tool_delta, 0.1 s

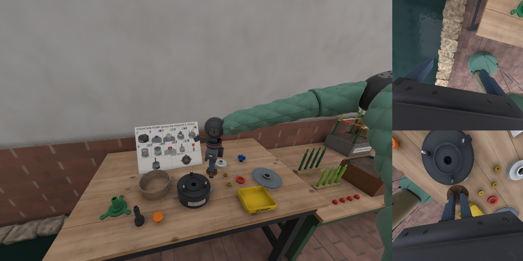R 76 446 512, -1 100 0, 31 0 95, 13. L -631 298 106, 0 100 0, 98 0 21, 110. Base. Camera 641, 0 44 90, 100 0 0

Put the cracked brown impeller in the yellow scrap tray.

R451507507500499500487 L500499501 B500500500
